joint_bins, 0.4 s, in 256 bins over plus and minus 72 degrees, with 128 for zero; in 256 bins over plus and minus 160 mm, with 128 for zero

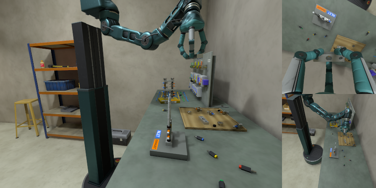R joints 16 62 68 -38 -110 -126, 610 -215 382, 4 3 -100, -1 100 3, 35, tips 0 -25 152, 22 13 152, -23 13 152. Torso joints 828. Base. Camera 627 -833 342, -37 91 -20, 93 37 -3

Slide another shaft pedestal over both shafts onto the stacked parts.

131 124 130 127 128 130 34 128 128 128 128 128 128 128 128 128 128 128 128 128
